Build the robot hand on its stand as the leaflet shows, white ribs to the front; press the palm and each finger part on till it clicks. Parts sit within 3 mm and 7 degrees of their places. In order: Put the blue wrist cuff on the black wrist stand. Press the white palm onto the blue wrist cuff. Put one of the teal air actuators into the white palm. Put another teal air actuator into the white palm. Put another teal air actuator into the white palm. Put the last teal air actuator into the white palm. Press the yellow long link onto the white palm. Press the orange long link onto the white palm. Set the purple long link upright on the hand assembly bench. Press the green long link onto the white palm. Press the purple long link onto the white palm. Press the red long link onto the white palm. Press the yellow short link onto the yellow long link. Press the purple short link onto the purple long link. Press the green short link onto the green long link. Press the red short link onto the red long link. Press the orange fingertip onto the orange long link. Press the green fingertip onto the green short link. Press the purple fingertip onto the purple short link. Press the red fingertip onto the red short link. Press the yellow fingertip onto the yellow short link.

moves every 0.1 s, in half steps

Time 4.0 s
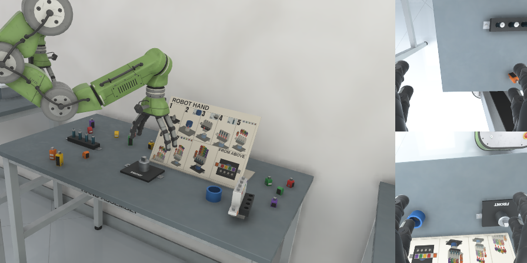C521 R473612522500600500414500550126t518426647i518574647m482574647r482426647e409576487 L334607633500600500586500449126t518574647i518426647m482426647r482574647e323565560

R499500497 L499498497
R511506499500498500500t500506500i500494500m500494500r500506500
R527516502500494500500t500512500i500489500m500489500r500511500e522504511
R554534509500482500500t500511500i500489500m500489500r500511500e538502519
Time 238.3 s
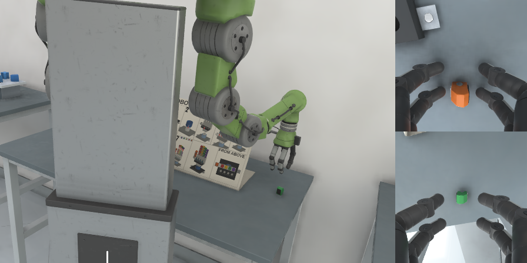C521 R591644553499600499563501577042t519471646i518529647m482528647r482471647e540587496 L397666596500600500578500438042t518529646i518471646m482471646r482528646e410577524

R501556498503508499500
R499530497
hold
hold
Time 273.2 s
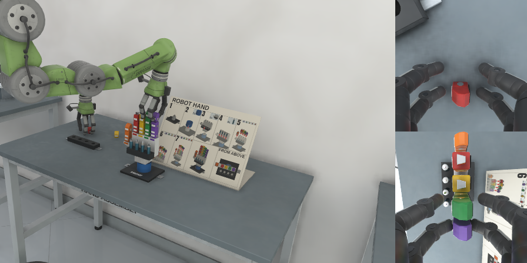C521 R465608570485598509545499589042t519471646i518529647m482518643r482483644e420564512 L374665660500600500440500580042t518529646i518471646m482472647r482529647e342587592

R499522496
R499514496
R499506496
R499498496
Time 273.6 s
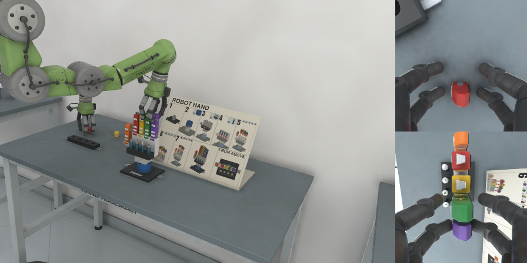C521 R465609570485598508545499589042t519471646i518529647m482518643r482482644e420564513 L374666660500600500440500580042t518529646i518471646m482472647r482529647e342587592

hold
R499500496
hold
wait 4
L501498496
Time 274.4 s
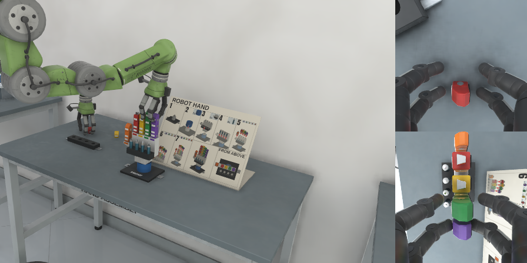C521 R465609570484598508545500589042t519471646i518529647m482518643r482482644e420564512 L374665660500600500440500580042t518529646i518471646m482472647r482529647e342587592

hold
hold
hold
Lm500512501r500488501
Lm500521494r500479494
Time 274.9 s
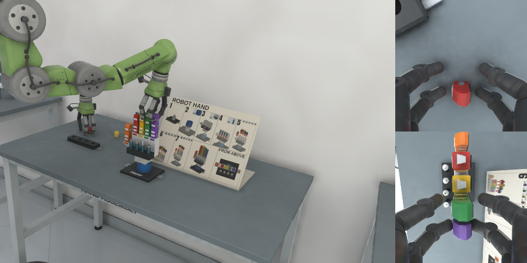C521 R465609570484598508545500589042t519471646i518529647m482518643r482482644e420564512 L374665660500600500440500580042t518529646i518471646m482476648r482524647e342587592

Lm500521493r500479493
Lm500520492r500480492
Lm500520491r500480491
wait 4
R499500496m500490497r500510497 L502480494
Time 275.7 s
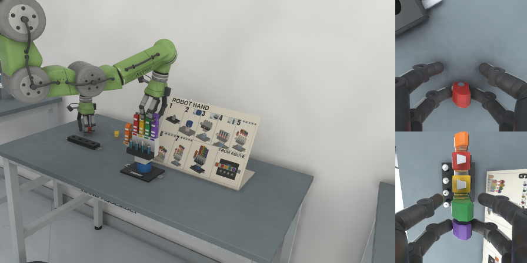C521 R465609570484598508545500589042t519471646i518529647m482518643r482482644e420564512 L374665660500600500440500580042t518529646i518471646m482482645r482518645e342587592

Rm500499500r500501500 L506458489502502501500
R499498496t500502500i500498500r500501500 L524434470502510501500
Rm500499500 L545422447500518500500
L564416426498528499500
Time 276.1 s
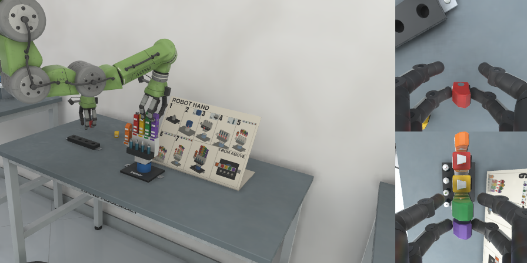C521 R465608570484598508545500589039t519472646i518528647m482520644r482481644e420564512 L379654655500600501446499584042t518529646i518471646m482482645r482518645e341585587

R499496496 L575418413497534501500
R499478496m500497499 L583424407497538501500
R501458496m500496499 L583426405497540501500
R502438492500504500500r500502499e504450499 L583428405497540501500
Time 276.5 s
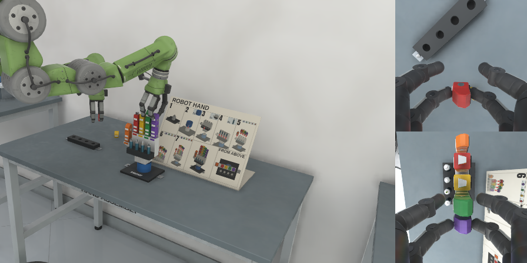C521 R465605570484598508545500589038t519473646i518527647m482520644r482482644e420561512 L395638637499600501469499595042t518529646i518471646m482482645r482518645e344581579

R507436479499508497500m500495498r500501500e503464499 L583426405497540501500e527470481
R519460454497514495500m500505501r500494501 L583426405498540499500
R534504427494520492500m500508502r500492502 L582430403498540499500
R550532403493526489500m500509503r500492502 L584426403497540501500
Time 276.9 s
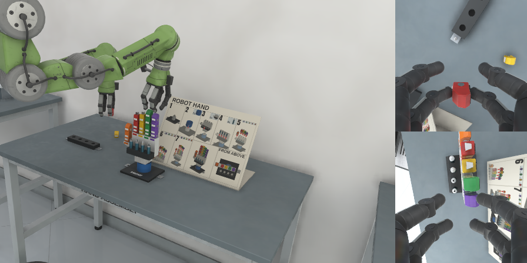C521 R469597561488599508553499585038t519473646i518527647m482520644r482479645e420558509 L412623618499600502496498600042t518529646i518471646m482482645r482518645e349575574

R557552388489532488500m500506502r500494502 L584428403497540501500
R559560384489534488500 L585428406497540501500
R554556391489532488500m500502501 L583428405498540499500
R540542416490522491500 L583430405498538499500
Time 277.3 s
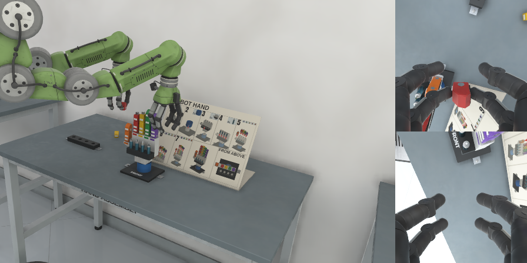C521 R481608538497600503571500571038t519473646i518527647m482526646r482474647e419568499 L429609599498600502524499597042t518529646i518471646m482482645r482518645e360565571

R526526447494512494500 L580436408498536499500
R512512475497506497500 L570454420498528499500
L555476436498520499500
L533502458
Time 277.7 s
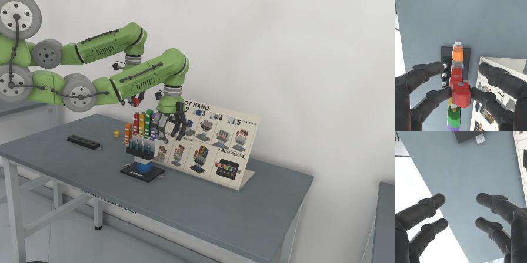C521 R485612531500600501575500566038t519473646i518527647m482527647r482473647e419571497 L444600582498600501544500590042t518529646i518471646m482482645r482518645e372557567

L515516480499504497500
L502516492
hold
hold
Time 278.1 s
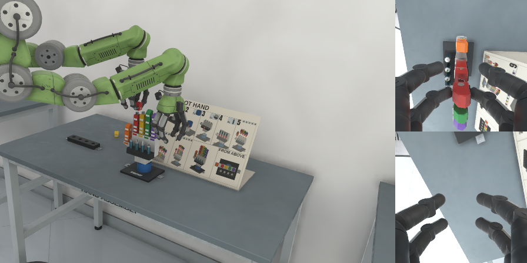C521 R485612531500600501575500566038t519473646i518527647m482527647r482473647e419571497 L447602579499600501545500589042t518529646i518471646m482482645r482518645e373558566

hold
hold
hold
L495500503
R495498503
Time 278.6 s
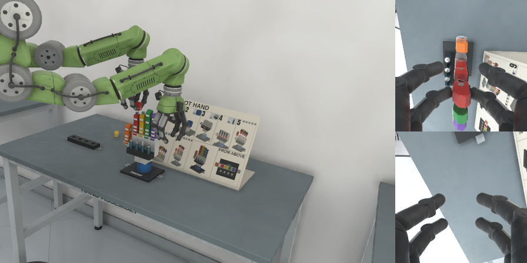C521 R485612531500600501575500566038t519473646i518527647m482527647r482473647e419571497 L447602579499600501545500589042t518529646i518471646m482482645r482518645e373559566

hold
L496498501
hold
hold
L496502501500502500500
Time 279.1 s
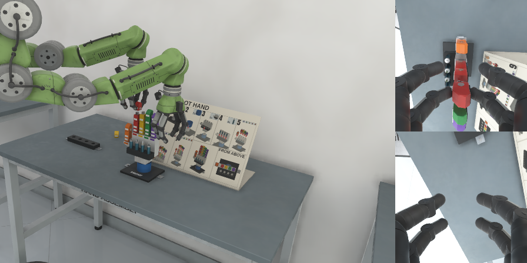C521 R485612531500600501575500566038t519473646i518527647m482527647r482473647e419571497 L446602579499600501545500589042t518529646i518471646m482482645r482518645e373559566

L493506502498502499500
L495510503498502499500
L496510501
L498510499
